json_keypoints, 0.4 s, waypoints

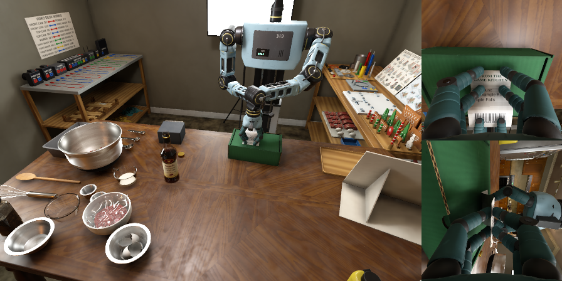R 464 -19 1003, 97 3 -26, 26 1 97, 0, tips 19 -4 130, 19 7 130, -19 6 129, -19 -5 130. L 534 -19 984, 0 1 -100, 3 -100 -1, 24, tips 19 20 131, 19 -20 131, -19 -20 131, -19 20 131. Base. Camera 1423 58 1581, -79 -24 -56, -29 96 -1
{"right": {"points": [347.7, -22.5, 1034.1, 461.0, -19.5, 993.4, 466.2, -19.3, 1012.7], "thumb": [18.5, -4.0, 130.4], "index": [18.6, 7.2, 129.5], "middle": [-18.6, 6.1, 129.5], "ring": [-18.6, -5.2, 130.4]}, "left": {"points": [533.7, -19.5, 1104.3, 534.4, -40.5, 984.1, 533.1, 3.3, 984.4], "thumb": [18.6, 20.1, 130.7], "index": [18.6, -20.0, 130.8], "middle": [-18.6, -19.8, 131.2], "ring": [-18.6, 19.9, 131.1]}, "base": [0.0, 0.0, 0.000]}

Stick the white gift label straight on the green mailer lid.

{"right": {"points": [347.3, -22.5, 1033.5, 460.6, -19.5, 992.8, 465.8, -19.3, 1012.1], "thumb": [18.5, 7.1, 125.0], "index": [18.6, -3.2, 125.2], "middle": [-18.6, -4.0, 125.1], "ring": [-18.6, 11.5, 120.6]}, "left": {"points": [533.1, -18.7, 1093.3, 534.1, -40.1, 973.2, 532.8, 4.3, 973.4], "thumb": [18.6, 20.2, 130.6], "index": [18.6, -20.4, 131.2], "middle": [-18.6, -19.1, 131.2], "ring": [-18.6, 19.9, 131.4]}, "base": [-0.2, 0.0, 0.000]}
